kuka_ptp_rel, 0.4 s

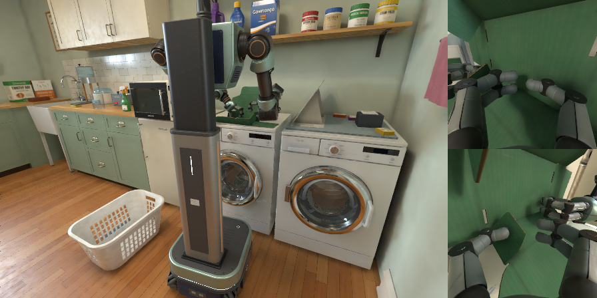R joints 17 6 93 48 -90 -76, 553 -116 910, 24 67 -71, 1 73 69, 40, tips 0 -29 129, 12 28 131, -12 28 131. L joints 35 -12 58 31 -97 -93, 558 -15 872, -13 -64 -76, 17 74 -65, 12, tips 0 14 128, 12 -14 130, -12 -15 131. Torso joints 745. Base. Camera -889 -419 1195, 88 33 -35, 34 -94 -3

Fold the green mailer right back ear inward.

R: PTP_REL {A1 2.61, A2 -2.81, A3 -5.83, A4 -1.85, A5 4.38, A6 11.27}
R: GRIP(39.0)
L: PTP_REL {A1 -0.04, A2 -0.03, A3 0.08, A4 -0.05, A5 -0.02, A6 0.03}
L: GRIP(24.0)
